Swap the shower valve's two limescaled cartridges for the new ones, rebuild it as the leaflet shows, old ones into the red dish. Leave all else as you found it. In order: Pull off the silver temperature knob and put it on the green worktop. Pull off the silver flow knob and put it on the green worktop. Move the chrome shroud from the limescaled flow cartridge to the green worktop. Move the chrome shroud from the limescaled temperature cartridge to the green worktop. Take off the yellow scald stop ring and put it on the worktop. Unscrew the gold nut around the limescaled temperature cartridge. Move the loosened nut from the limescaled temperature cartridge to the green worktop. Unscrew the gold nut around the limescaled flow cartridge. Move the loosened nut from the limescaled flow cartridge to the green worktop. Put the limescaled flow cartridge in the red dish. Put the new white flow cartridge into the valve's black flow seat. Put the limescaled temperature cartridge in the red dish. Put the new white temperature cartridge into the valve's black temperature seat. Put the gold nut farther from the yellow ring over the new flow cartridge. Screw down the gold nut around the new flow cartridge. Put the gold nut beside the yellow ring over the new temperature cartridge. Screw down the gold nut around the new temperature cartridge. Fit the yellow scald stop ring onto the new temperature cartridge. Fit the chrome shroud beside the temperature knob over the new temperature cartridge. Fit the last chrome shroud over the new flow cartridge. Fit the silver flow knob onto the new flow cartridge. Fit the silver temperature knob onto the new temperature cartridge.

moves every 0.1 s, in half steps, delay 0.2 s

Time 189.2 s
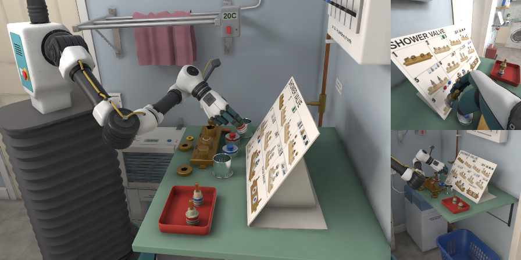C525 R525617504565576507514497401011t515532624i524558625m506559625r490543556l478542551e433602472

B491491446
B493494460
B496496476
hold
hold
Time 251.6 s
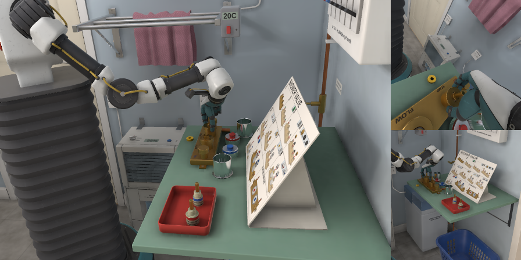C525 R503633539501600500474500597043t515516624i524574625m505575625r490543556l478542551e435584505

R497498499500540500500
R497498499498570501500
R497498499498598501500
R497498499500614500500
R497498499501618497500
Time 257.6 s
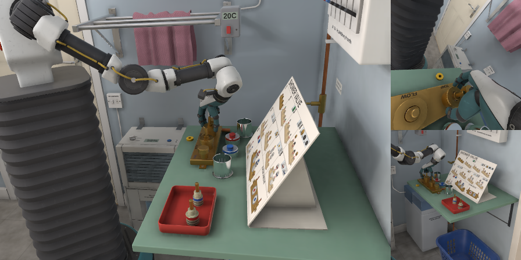C525 R503633538500600500443500582052t515513624i524580625m507581625r490540566l479539559e443575513

R497496499500516500500t500507499i499497499m500497499
R497496499500534500500t501515498i499494499m499494498r500500497l500500498
R497498499500562500500t501521496i499490498m499491497l501500497
R498496501500584500500r500500497
R496496502499600498500i498489499m500490498r500500497l501501497
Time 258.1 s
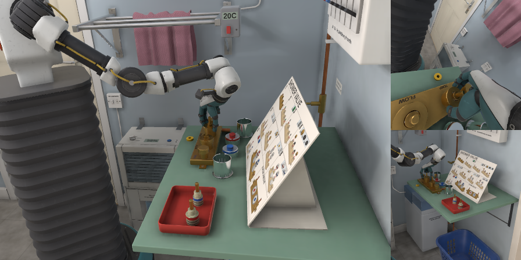C525 R504634539500600500452500588045t515516624i524576625m506577625r490540565l479539559e440578511

R496496502499610498500t502519497
R496496502502616499500r500500497l500500498
R498498501502618499500r500500497l500500498
R498498501500614500500
R498498501500614500500
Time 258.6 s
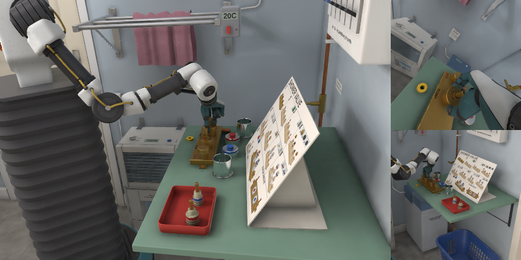C525 R503634539500600499536501593044t515518624i524576626m506577625r490540560l479540554e421594498

R498498501499612498500t501519496i499488498r500501498l500501498
R498498501497612499500
R498498501498612501500
R498496501498614501500r499501499l500501499
R498496501498618501500
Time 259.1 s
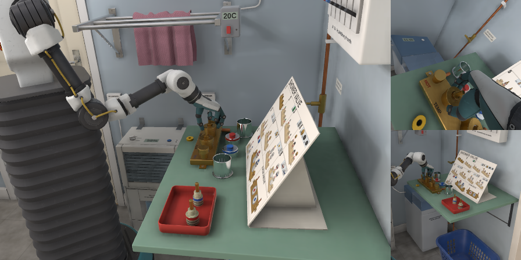C525 R503634539500600501598500520044t515518624i524576626m506576625r490541557l478541551e405602512

R498496501498618501500
R497496499498618501500t501520496i498489498r500502499
R497496499498618501500
R497496499498618501500
R496496500498618501500
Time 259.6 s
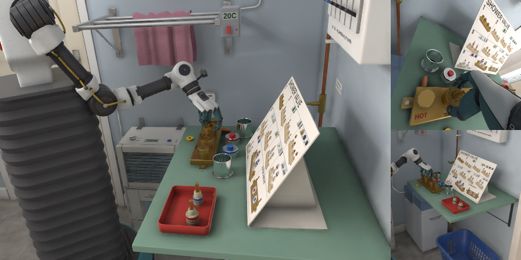C525 R504634539500600501569501428043t515517624i524576626m506576625r490542556l478542551e410597532

R496496500500610500500
R497496499500592500500
R497496499500576500500
R496496500500566500500
R496494500500542500500
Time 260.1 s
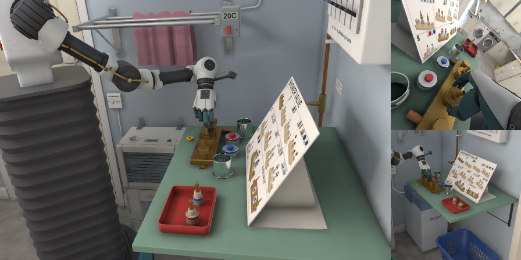C525 R504634539500600500481500402043t515517624i524576625m506576625r490543555l478542550e432578541

hold
hold
R496496500500500500500
hold
hold
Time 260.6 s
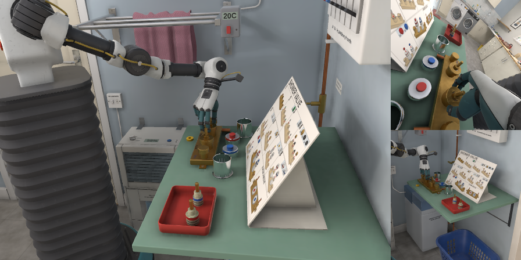C525 R504634539500600500452500412043t515517624i524576625m506576625r490543555l478542550e440567542

hold
Rt501510498i499495499m500495499
R496496500500496500500t500499500i500499500m500499500
R496496500500482500500t500498500i500502500m500502500
R496496502500466500500t500497500i500505500m500505500
R496496502500442500500t500497500i500505500m500505500
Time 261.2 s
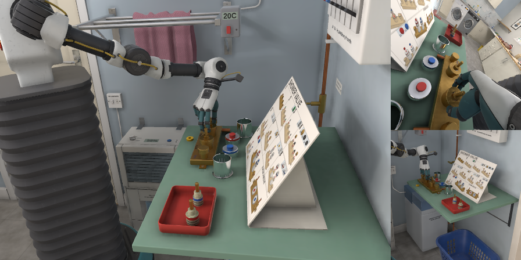C525 R504634539500600500453500411046t515515624i524576625m506576625r490543555l478542550e440567542

R496496502500420500500m500503500
R494498501500404500500r500499502l500499501
R496498500499392498500r500498506l501498505
R498498501499386498500r500499504l500499504
R498496501499382498500r500497504l500500505
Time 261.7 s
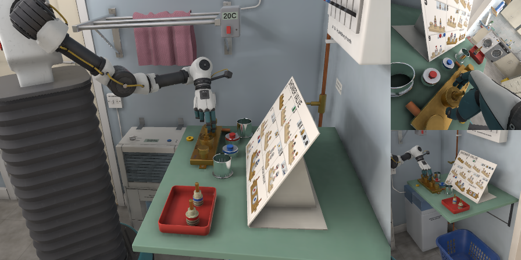C525 R503634539499600500515501401054t515512624i524581625m506581625r490543557l478541551e426584539

R498496501499384498500r500498504l500499504
R498498501499384498500l501499504
R498496501502384499500
R498496501502382499500r500500502
R498496501502384499500
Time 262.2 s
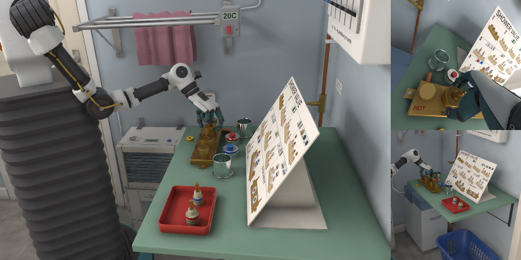C525 R503634539499600499592500461054t515512624i524581625m506581625r490539564l478539558e406599528

R499498503502384499500r500501501l500500501
R499496503502386499500r500501501
R499496503503388501500
R499496503503388501500
R501496502503386501500
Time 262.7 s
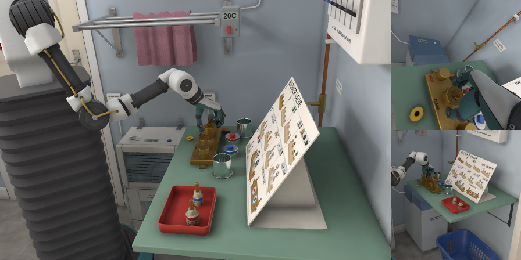C525 R503634538500600499582500557054t515512624i524581625m506581625r490540566l478539560e408601506

R501494502501384502500
R501494502502384504500
R499494503502388504500
R499494503504398503500
R497492504501406502500
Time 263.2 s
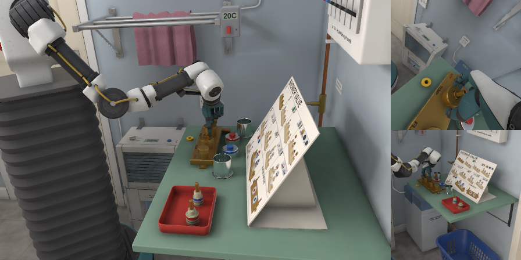C525 R504634538501600499497501600054t515512624i524581625m506581625r490540566l478539560e427590500

R496492502501432502500
R495492503501466502500
hold
hold
hold
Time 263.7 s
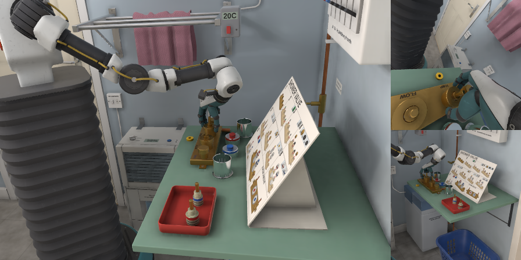C525 R504634539500600500442500582054t515512624i524581625m506581625r490540566l478539560e443575513

Rt500505500i500495500m500495500
hold
R496496502500502500500t500505500i500495500m500495500
R496496502500504500500t500499500m500499500
R497498499499516498500t500507499i499497499m500497499r500500499l501500499
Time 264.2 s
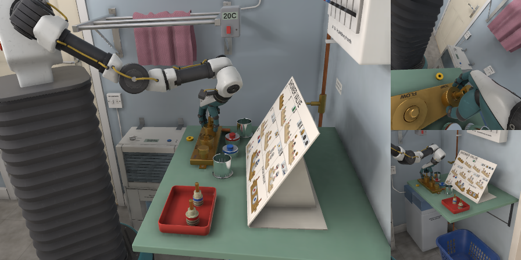C525 R504634539500600500443500582048t515515624i524578626m506578625r490540566l478539560e443575514

R497498499499534498500t501515498i499493499m500494498r500500497l501500497
R497498499500562500500t502521496i499491498m500491497
R497496499500584500500m500491498r500500497l501500497
R496496500500600500500t502520496i499489498m500489497r500500497l501500497
R496496500502610499500m500489498
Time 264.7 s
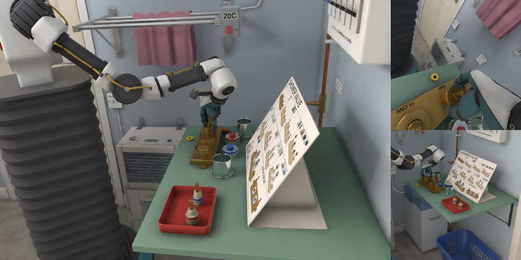C525 R504634539500600499471501596044t515517624i524576625m506577625r490540563l479539557e438581508

R496496502502616499500r500500497l500500498
R496496502500616500500t503520496l500500498
R496496502499616498500r500501497l500500498
R498496501499614498500
R498496501499614498500l500501498
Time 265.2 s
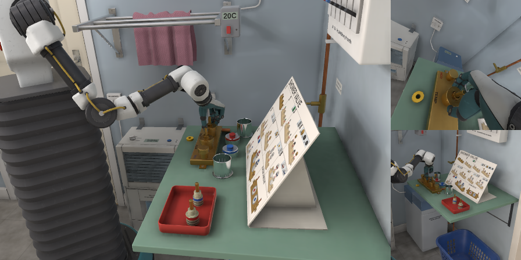C525 R503634539499600500554500584044t514518624i525576625m507577625r490540559l479539554e417597498

R498496501497614499500t504520496m499489497r499501499
R496496502497614499500
R496496502497616499500
R496496502498616501500t502520496r500501499l500501499
R498496501498618501500
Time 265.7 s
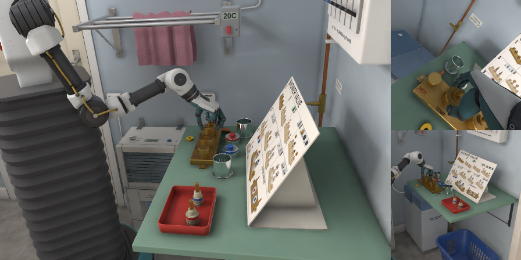C525 R503634539500600501600500491044t516517624i525576625m506576625r490541557l479540551e404602517

R498496501498618501500
R498496501496618502500
R498496501498618501500
R498496501498618501500
R498494501498608501500
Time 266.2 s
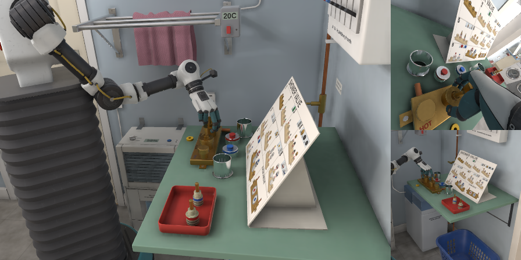C525 R503634539500600501543501410044t516517624i524576625m506576625r490542556l478541551e414594534

R498494501498590501500
R498494501500576500500
R497494499500566500500
R497494499501544502500
hold
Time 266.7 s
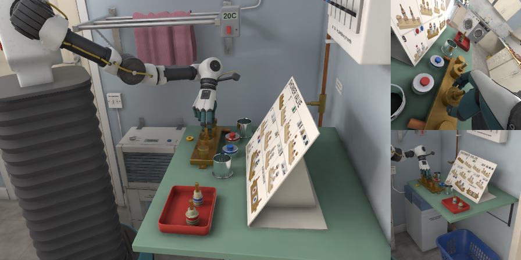C525 R504634539501600500464500407044t515517624i524576625m506576625r490542556l478541551e435574541

hold
hold
Rt501516497i499492499m500492498r500501500
R497494499499496498500t500506500i499497500m500497500
R497496499499482498500t500499500i500501500m500501500r500499500
R496496500500466500500t500497500i500503500m500503500r500499500
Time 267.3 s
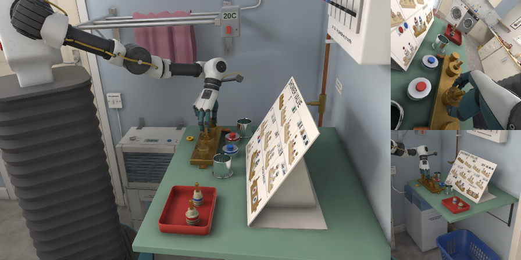C525 R504634539500600500452500412044t515517624i524576625m506576625r490542556l478541551e441566542

R496496502500442500500t500496500i501504500m500505500
R496498502500420500500
R495498503500404500500i500502500m500502500r500500502l500499501
R494498501500392500500r500500504l500498505
R496498502499384498500r500499503l500499504
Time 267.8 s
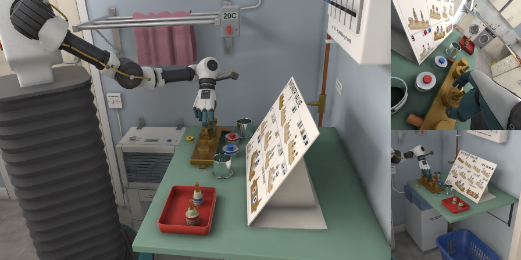C525 R504634539500600500488500401053t515512624i525580625m506580625r490542556l478541551e430580540

R496498502499382498500t500501500m501500500r500499506
R498496501499382498500l501500504
R497496499499384498500r500499504
R498498501499382498500r500500502l501499504
R498498501502382499500r500500502l500500502
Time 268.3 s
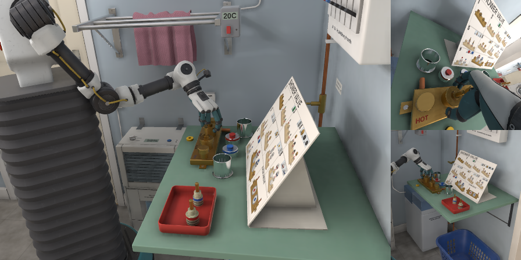C525 R503634539499600500576500435054t515512624i524581625m506581625r490541563l478540556e409598531

R499498503502384499500l500500501
R499496503502386499500
R499496503503388501500
R499496503501386502500
R499498503501386502500
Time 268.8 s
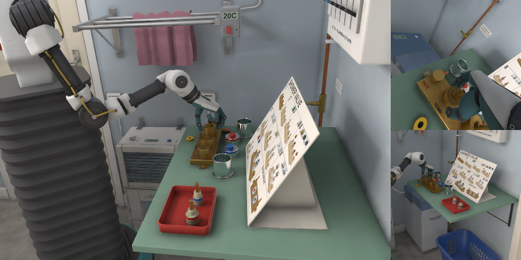C525 R503634538500600499595500530053t515512625i524581625m507581625r490540566l479539559e405602510

R499498503503384501500
R499496503504384503500
R499494503502382504500
R499494503502388504500
R499494503502400504500
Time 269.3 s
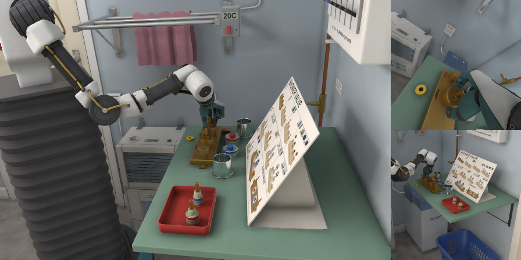C525 R503634538501600499526501596053t515512625i524581625m507581625r490540566l479539559e422593498

R496494502501410502500
R495492503501432502500
R495492503501464502500
hold
hold
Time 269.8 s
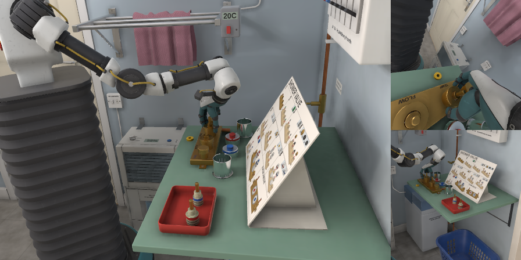C525 R504634539501600500451501587053t515512625i524581625m507581625r490540566l479539559e442577512

hold
Rt500505500i499495500m500495500
hold
Rt500505500i500495500m500495500
R496496502500504500500t500501500i501500500m500499500
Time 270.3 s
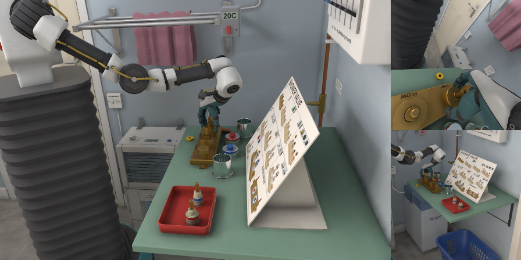C525 R504634538500600500443500582051t515513625i524580625m507580625r490540566l479539559e443575514

R496496500500516500500t500508499i500497500m500496499r500500499l500500499
R497498499500534500500t501516497i499494499m499493498r500500497l500500497
R497498499499562498500t502521496i499491499m499490497l501500497
R497496499499584498500r500500497
R496496500502600499500t502520496i499489498m500488497r500500497l501501498
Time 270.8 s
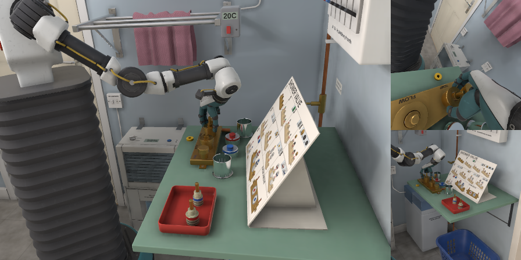C525 R504634539500600500452500588045t514517624i524576625m507577625r490540565l478539558e440578511

R498498501502610499500l500500498
R496496502500616500500r500500497l500500498
R496496502499618498500r500500497l500500498
R498496501499618498500
R497496499499614498500r500501498l500501498
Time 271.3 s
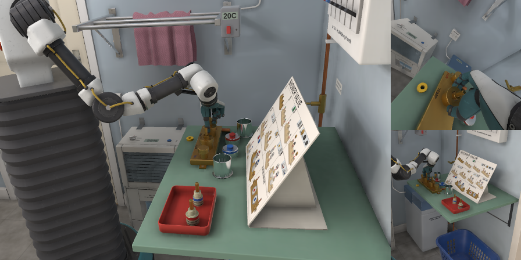C525 R503634539499600500535501594044t515518624i524576625m506577625r490540560l479540555e421594498

R497496499499614498500
R497496499499614498500
R497496499497614499500r499501499l500501499
R497496499497616499500
R496496502497618499500
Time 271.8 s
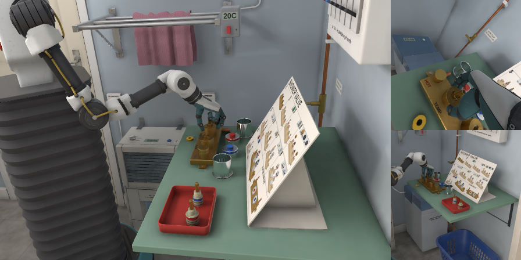C525 R504634539500600501598500521044t515518624i525576625m506577625r491541558l479541552e405602512

R496496502498618501500r500501499
R498496501498618501500
R498496501498618501500
R496496502498618501500
R498496501498618501500
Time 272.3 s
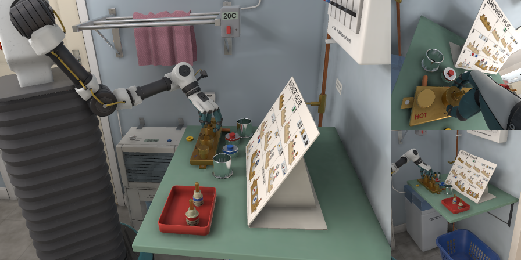C525 R504634539500600501576501435044t516517624i525576625m506576625r490542556l478542551e410597532

R497494499498608501500
R496494500500588500500
R497494499500574500500
R497494499500564500500
R496494500500544500500
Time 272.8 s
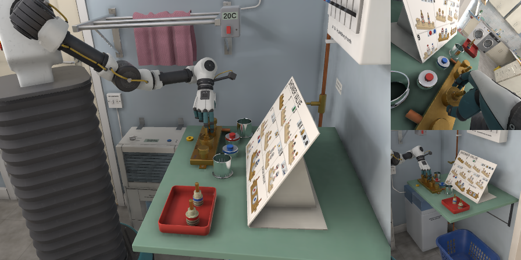C525 R504634539500600500481500402044t515517624i525575625m506576625r490542556l478542551e431578541

R496494500500520500500
hold
hold
hold
hold
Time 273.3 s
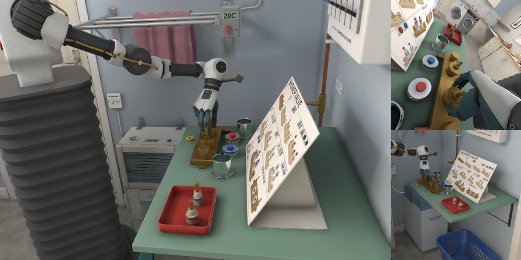C525 R504634539500600500451500413044t515517624i524575625m506576625r490542556l478542551e441566542

Rt501513498i499494499m500494498
R496496500500496500500t500502500i500499500m500499500
R496496500500482500500t500498500i500502500m500502500
R496496502500466500500t500497500i500504500m500504500
R496496502500442500500t500497500i500504500m500504500
R496496502500420500500
R496498500499404498500i500502500r500499502l500499501
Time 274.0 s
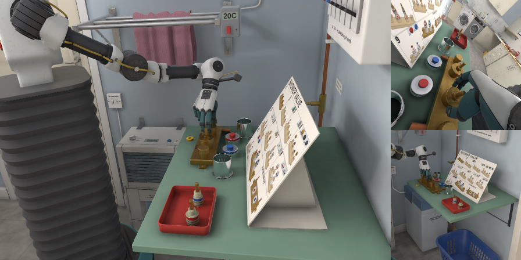C525 R504634539500600500467500406050t516514624i524578625m506579625r490542556l478542551e437571541

R496498500499392498500r500499504l501497503
R496498500499384498500i499501500r500499503l501498505
R496496502499382498500r500499506l500499503
R498496501499382498500l500500502
R498498501500382500500r500499504l500500502
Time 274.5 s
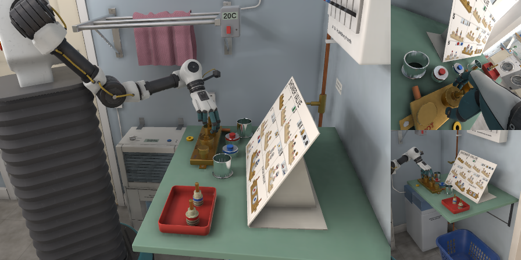C525 R503634539500600500553500415054t516512624i524581625m506581625r490541560l479539555e416592536

R498498501500382500500r500500502
R501496502502384499500r500500502l500500502
R501496502502384499500
R499496503502386499500l501500502
R497498504502386499500
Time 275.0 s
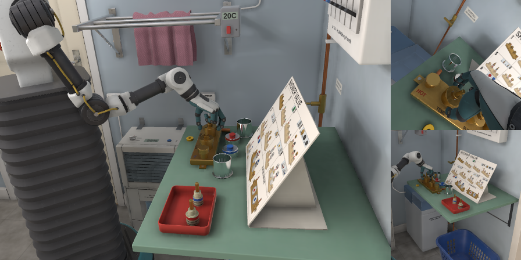C525 R503634538499600499600501500054t516512624i524581625m506581625r490540565l478539558e404602520

R499496503503388501500
R499496503503386501500
R499494503504386503500
R499496503504384503500
R501494502504384503500
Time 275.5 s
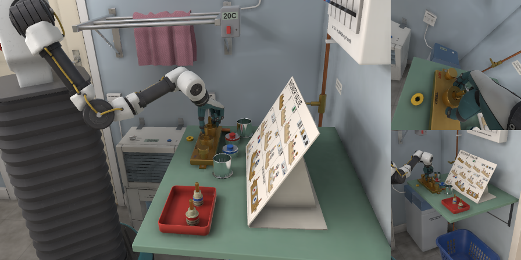C525 R503634538501600498554501584054t516512624i524581625m506581625r490540566l479539559e414598500

R501494502503388501500
R499492503501400502500
R497494504501410502500
R495492503501432502500
R495492503501464502500
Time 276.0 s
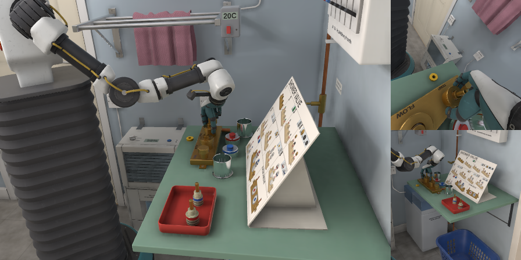C525 R504635538501600499463501593054t516512624i524581625m506581625r490540566l479539559e436583506

hold
hold
R496496500500500500500
hold
Rt499505500i500495500m500495500
